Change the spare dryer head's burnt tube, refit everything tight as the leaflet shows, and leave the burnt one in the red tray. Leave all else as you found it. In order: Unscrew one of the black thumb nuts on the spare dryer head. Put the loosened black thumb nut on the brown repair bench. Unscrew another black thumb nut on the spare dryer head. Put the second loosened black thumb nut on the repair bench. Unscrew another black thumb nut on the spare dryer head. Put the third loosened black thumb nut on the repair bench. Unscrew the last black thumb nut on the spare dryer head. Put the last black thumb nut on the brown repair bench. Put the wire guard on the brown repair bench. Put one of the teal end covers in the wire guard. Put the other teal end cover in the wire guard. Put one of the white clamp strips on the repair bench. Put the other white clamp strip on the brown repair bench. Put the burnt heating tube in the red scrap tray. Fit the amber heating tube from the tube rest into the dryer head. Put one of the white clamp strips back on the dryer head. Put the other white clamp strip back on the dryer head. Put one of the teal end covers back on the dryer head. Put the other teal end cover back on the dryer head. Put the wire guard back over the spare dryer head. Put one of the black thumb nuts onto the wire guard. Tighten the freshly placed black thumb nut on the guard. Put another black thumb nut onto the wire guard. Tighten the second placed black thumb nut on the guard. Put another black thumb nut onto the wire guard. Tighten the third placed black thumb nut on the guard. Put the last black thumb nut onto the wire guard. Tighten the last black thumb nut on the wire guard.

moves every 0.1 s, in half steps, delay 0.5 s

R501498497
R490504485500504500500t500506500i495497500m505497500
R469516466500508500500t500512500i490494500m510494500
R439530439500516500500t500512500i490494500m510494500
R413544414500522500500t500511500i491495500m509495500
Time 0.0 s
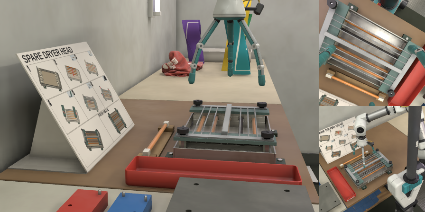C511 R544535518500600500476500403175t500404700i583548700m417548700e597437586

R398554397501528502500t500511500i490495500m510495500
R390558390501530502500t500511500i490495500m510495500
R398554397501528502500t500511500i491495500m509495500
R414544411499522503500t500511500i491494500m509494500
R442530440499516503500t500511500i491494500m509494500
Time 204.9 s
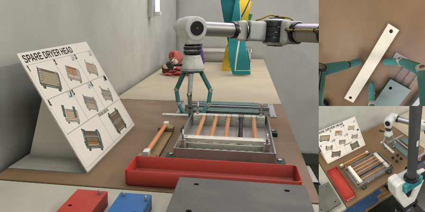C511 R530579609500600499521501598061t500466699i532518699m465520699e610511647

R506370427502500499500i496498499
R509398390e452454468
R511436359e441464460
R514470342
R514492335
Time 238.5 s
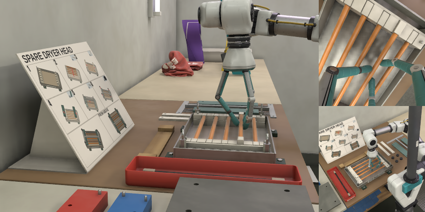C511 R555568530504600499598495479027t500494696i524513700m477513700e576501616

R501508497
R501510497
R501508497
hold
hold
hold
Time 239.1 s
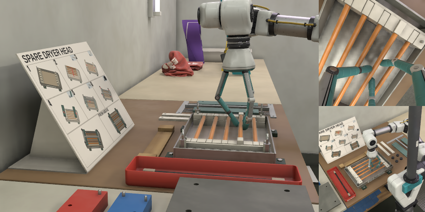C511 R555568530505600499598495479027t500494696i524513700m477513700e575502616

Rt500495500i506503500m494503500
Rt500496499
Ri506504500m494504500
Rt500497500i506504500m494504500
Rt500496502i502502500m497502500
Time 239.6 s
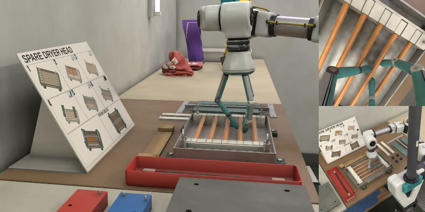C511 R555570530505600499598495479027t500494696i524513700m477513700e575502616

Rt500498502m499501500
Rt500499502
Rt500498502
hold
Rt500498501
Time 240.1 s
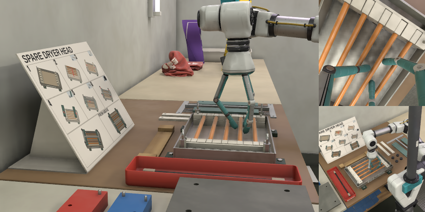C511 R555570530505600499598495479042t500489696i531517700m469518700e575502616

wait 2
R501476497
R501448497
R500410500
R498384510503494501500
R486374539501468502500
R473382570499440503500e543446541
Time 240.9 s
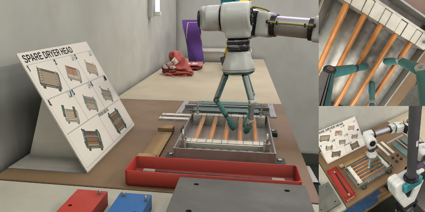C511 R555569530505600499598495479045t500485699i531518700m469518700e575502616

R458422607496418502500e562462565
R448464630496408502500
R443502644499404503500
R442524649499402503500
R442534649500402504500
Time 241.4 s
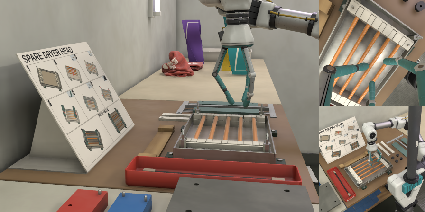C511 R552548535504600499600496493045t500485699i531518700m469518700e579492618

R441536647500402504500
R444542641500404504500
R449550632500408504500e547532539
R456566612502416504500
R465578590502426504500
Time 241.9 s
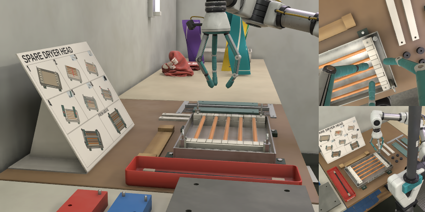C511 R540547564503600499582498557045t500485699i531518700m469518700e592495633

R476584559502450504500
R486578534
R494552514501490502500
R500528504
R500508500
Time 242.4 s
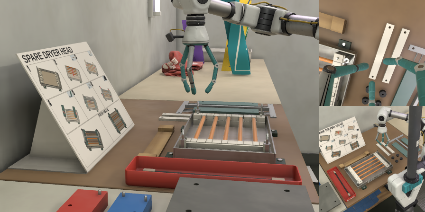C511 R529559591501600499532500595045t500485699i531518700m469518700e600502641

hold
hold
hold
R502520495t500484501i496498500m504497500
R502544495t500481501i498499500m502498500
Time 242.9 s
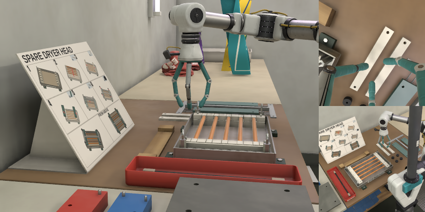C511 R527570595500600500521500598045t500485699i531518700m469518700e602507642

R500556496t500485500
R501550497
R501532497
hold
R501504497
hold
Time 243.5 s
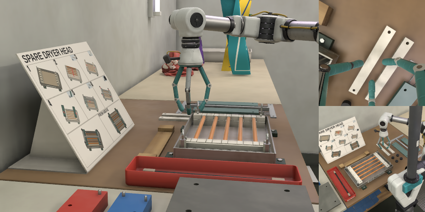C511 R527575595500600500521500598053t500467700i529516700m471516700e602509642

hold
Rt500506500i495497500m505497500
Rt500511500i490494500m510494500
Rt500512500i489494500m511494500
Rt500505500i491495500m505498500
Rt500500499m500501500
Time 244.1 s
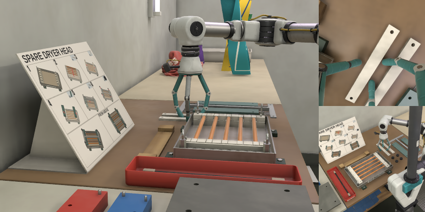C511 R527579595500600500521500598054t500467700i529517700m471516700e602511642

Rt500504499i497497499m504497499
Rt500509497i492495497m509494497
Rt500511497i490493496m512493496
Ri490493497m510494497
Rt500509498i493493498m507493498
Ri493492498m504493498
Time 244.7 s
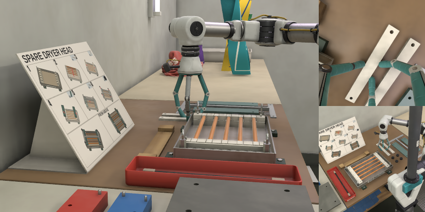C511 R527579595500600500521500598036t500476699i520512700m479513700e602511642

Ri494492498
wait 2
Ri495492498m503492499
hold
R503486496
R503464496
R502426490
R502388481i496492498m503493498e489452492
R506370454
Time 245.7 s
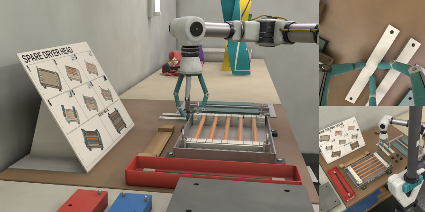C511 R527580595500600500521500598029t500477699i517512699m484511699e602511642

R509378417
R514408378t500510497i497491498
R516448352
R518480338
R520498333m501493498
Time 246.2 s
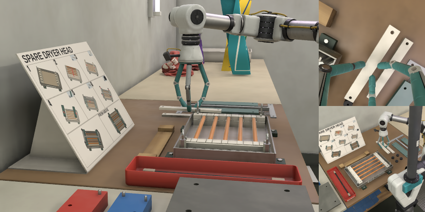C511 R527565593500600500521500598029t500477699i516511699m483511699e601505641

R521506330e424494422
R521510330i492495498m507495498e425494415
R521510330e428492409
R522512332
R522510332t500510498i495493498
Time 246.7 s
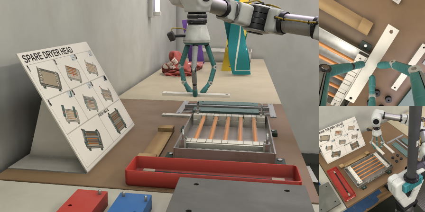C511 R530554564500600500521500598030t500476699i517510699m483510699e587499629

R522512332i495494498
R521512334
R519514340
R517518358
R516524382
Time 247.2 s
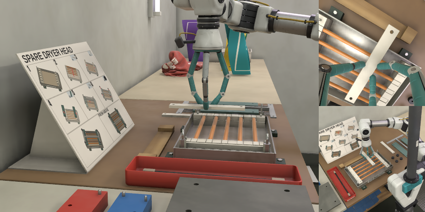C511 R534556529500600500521500598028t500477699i515511699m485511699e571497608

R513522419
R508514455
hold
R502500495
hold
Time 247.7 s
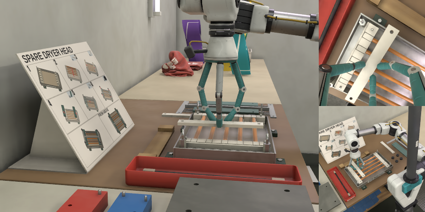C511 R538560498501600500521500598028t500477699i515511699m485511699e561497583

hold
hold
R502498499496498502500
R503500501495498503500
R503502501
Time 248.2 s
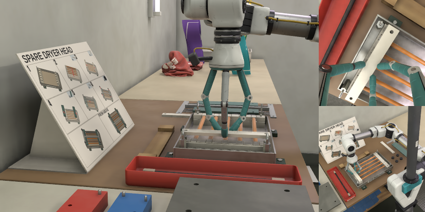C511 R539562492500600500521500598028t500477699i515511699m485511699e560498578

R502506499
R501510497498500501500
R501514497
R502514499
R502514499
hold
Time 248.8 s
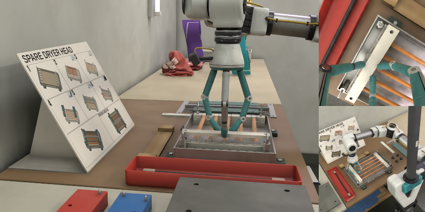C511 R539563493499600497520503598028t500477699i515511699m485511699e560499580

hold
hold
hold
Rt500508498i496495498m504495498
Rt500501499i503499499m497499499
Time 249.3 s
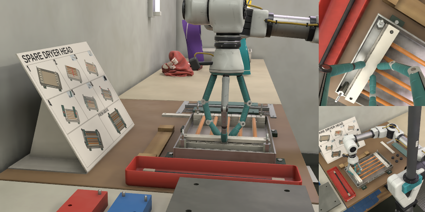C511 R539566493499600497520503598028t500477699i515511699m485511699e560501581

Rt500493500i511504501m489504501
Rt500490500i514505501m487505501
Rt500490500i513505501m487505501
Rt500495500i506503500m495503500
Rt500499500i501501500
Rm501500500
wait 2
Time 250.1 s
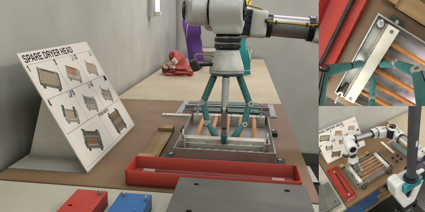C511 R539566493499600497520504598048t500469699i526515699m474515699e560501581

R501484497
R501462497
R500432509
R499404530
R497398564
R496414601502500499500
R494446629
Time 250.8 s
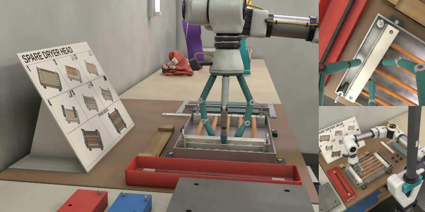C511 R539564493499600497520504598055t500466699i529517699m471517699e561500581

R493478645
R490498651
R491508653
R491512653504500498500
R491514653
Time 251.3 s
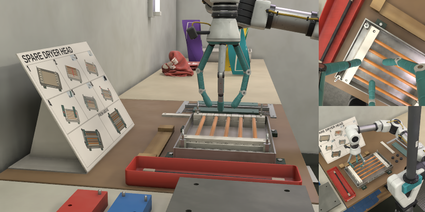C511 R538547507499600497520503598054t500466699i529517699m471517699e565492593

R491512653
R491512653e580514594
R492514655
R492514655504502500500
R491514653
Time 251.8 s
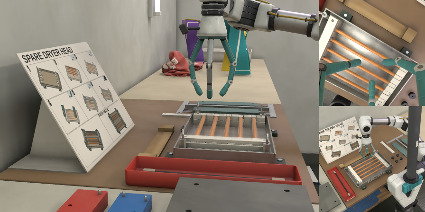C511 R535548540499600497520503598054t500466699i529517699m471517699e577496617

R491512653
R492516650
R493524643
R493540627
R494558607
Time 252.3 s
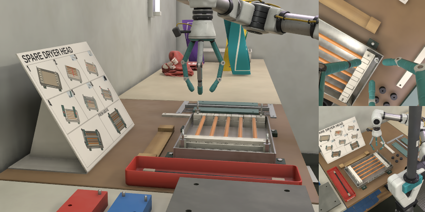C511 R532551573500600498521502598054t500466699i529517699m471517699e593499635

R497570578
R498574548
R500562522
R500538509503500501500
hold
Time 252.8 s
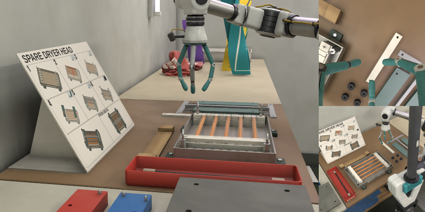C511 R530558602500600499521501598054t500466699i529517699m471517699e606504645

hold
hold
hold
R502520495
R502544495e504512503
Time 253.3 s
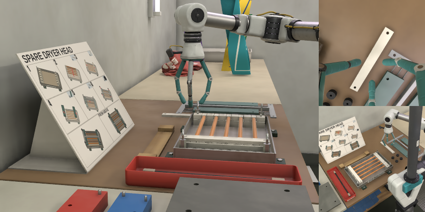C511 R530570609500600500521500598054t500466699i529517699m471517699e610509646

R503556496
R503550496
R503530496
R503514496
R501504497
hold
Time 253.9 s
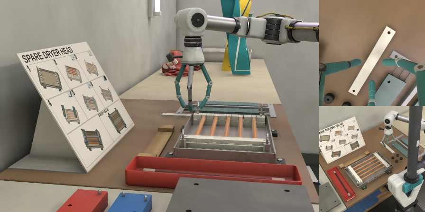C511 R530576608500600500521500598054t500466699i529517699m471517699e610510647

hold
Rt500505500i496497500m504497500
Rt500511500i491494500m509494500
Rt500511500i490494500m510494500
Rt500510500i491495500m509495500
Rt500502499i496498499m503498499
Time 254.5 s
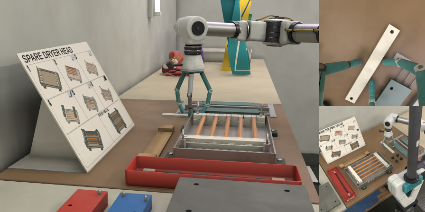C511 R530579608500600500521500598054t500466699i529517699m471517699e610512647

Rt500506497i492495497m507495497
Rt500507497i492494497m508494497
Rt500509498i493494498
Ri495494499
Rt500508499m504494499
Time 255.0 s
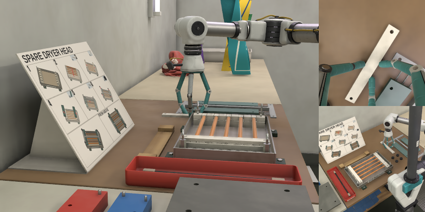C511 R530579608500600500521500598035t500477700i520512700m479512699e610511647

Ri496493499
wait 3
R504486494i497493498m503493498
R508468485
R517442462
R531418430i493496498m507496498
R544406401
R553402380
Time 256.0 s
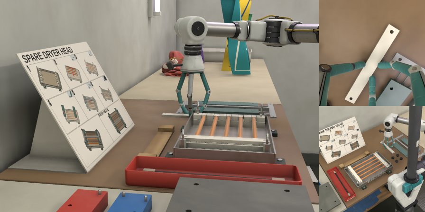C511 R530580608499600500521500598031t500477699i518511699m482511698e610512647

R559406373
R560408368i496494498m504494498
R560418368e454460467
R560432368e449462461
R555470380e452478464
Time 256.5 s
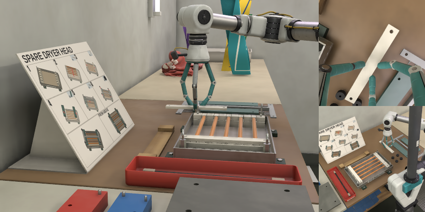C511 R535566597499600500521500598029t500477699i516511698m484512698e608506645

R546518400e461504473
R534558431e477524485
R520576460
R512566480i497494499m503494499
R504540491
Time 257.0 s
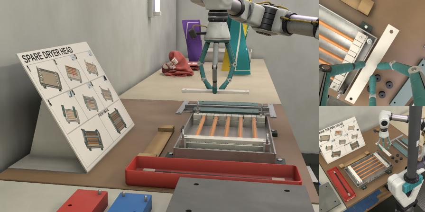C511 R547550570499600500521500598028t500477699i515511698m484511698e597498638

hold
hold
hold
hold
R503498501496500502500
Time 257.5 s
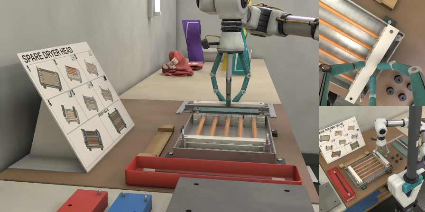C511 R553561559500600500521500598029t500477699i515511698m484511698e594503636

R504500503495500503500
R505502502
R503506501
R501508497i498493498m503493498
R501512497
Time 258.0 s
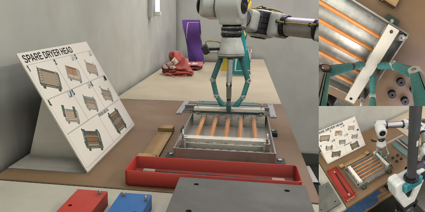C511 R553562558499600499521501598029t500477699i515511699m484511698e594504636

R503514496
R503512496
R503508496
hold
R501500497
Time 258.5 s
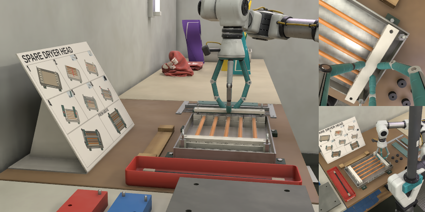C511 R553564559499600497521503598029t500476699i516511698m484511698e596505637

hold
Rm502493499
hold
Rt500504499i499497500m501497500
Rt500501500i500500501m501500500
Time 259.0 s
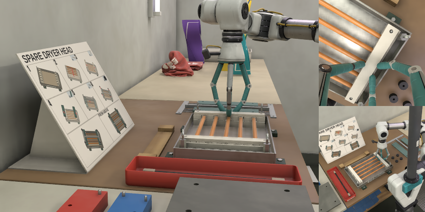C511 R553566559499600497521503598029t500476699i516510698m484511698e596506637

Rt500499500i501500500m499500500
Rt500498500i502501500m499501500
Rt500498500m498501500
Rt500497500i503501500m497501500
Rt500492500i510504500m490504500
Rt500487500i515507501m486507501
Rt500484500i518509501m483509501
Rt500483500i517510501m483509501
Ri513507500m487507500
Rm492504500
hold
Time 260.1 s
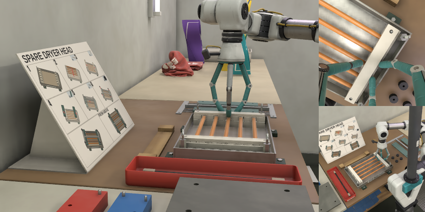C511 R553566559499600497521503598050t500466700i526515699m474516699e596506637

hold
hold
hold
R502484499
R502462499
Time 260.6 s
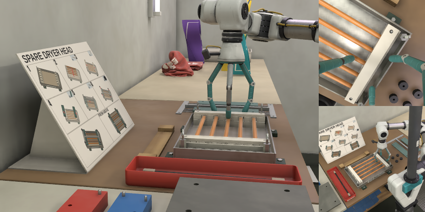C511 R553566559499600497521503598089t500449700i544525699m456526700e596506637

R505438518
R510424551
R514438589
R520470622502500499500
R523506641e619514565
R524528647e625520560
R524540647e625522551
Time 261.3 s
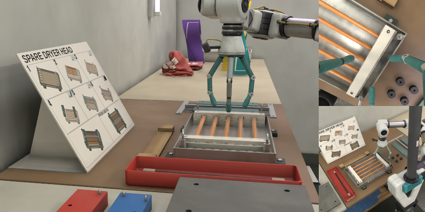C511 R553558562498600497521503598089t500449700i544525699m456526700e598503639

R526544646504500498500
R525546645
R525546645
R521540633
R519534612504500500500
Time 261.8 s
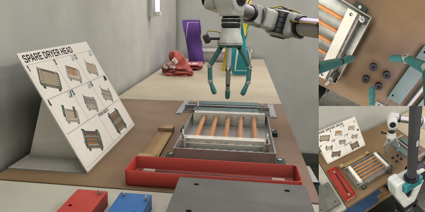C511 R557558590499600497521503598089t500449700i544525699m456526700e621505651

R514522576
R508512541
hold
hold
hold
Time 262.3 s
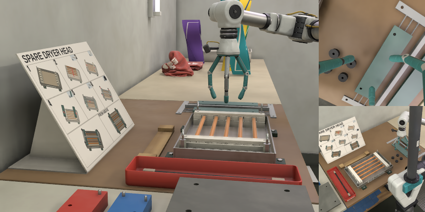C511 R561568619500600498521502598089t500449700i544525699m456526700e641509657

hold
R503514496
R501530497
R501540497
R501538497
R501532497
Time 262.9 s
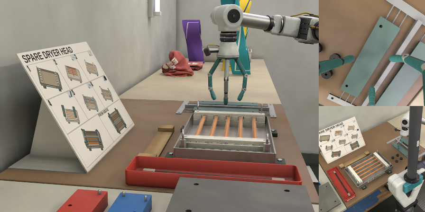C511 R562570625500600500521500598089t500449700i544525699m456526700e644510657

R501528497
R501518497
hold
R503502496
hold
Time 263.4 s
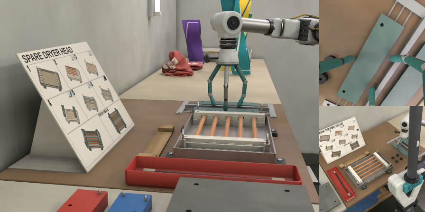C511 R562577625500600500521500598089t500449700i544525699m456526700e645511657

Rm499500500
hold
Rt500505500i495497500m504497500
Rt500511500i490494500m509494500
Rt500503500i495497500m505497500
Rt500506499i492495499m509495499
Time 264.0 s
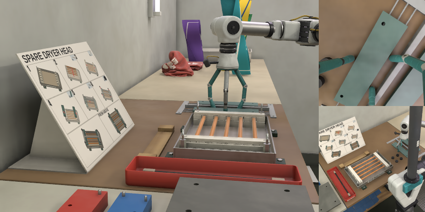C511 R562579625500600500521500598089t500449700i544525699m457526699e645512657

Rt500509498i488493498m512492498
Rt500510498i489493498
Rt500515498i489491498m511491498
Rt500516498i493491499m509491499
Rt500515499i494490499m508490499
Rt500514499m506489499
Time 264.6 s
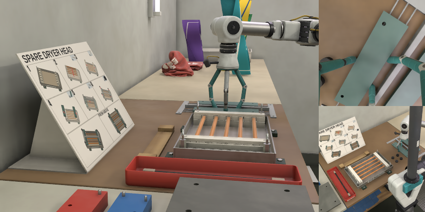C511 R562580625500600500521500598073t500455699i535522699m465522699e645512657

R499498498
Ri495489499
hold
R501498497i496489499m505489499
R501490497
R501476497
R501460497i497489498m504489498
R503442496e500484500
R501420484i497489499m503488499e490476498
R495396464
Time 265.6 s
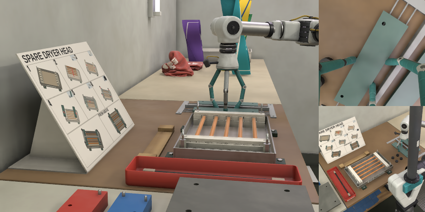C511 R562580625500600500521500598068t500455699i532520699m468521699e645512657

R489392429
R481406393
R476434362
R474460345e391482472
R474480336e385484464
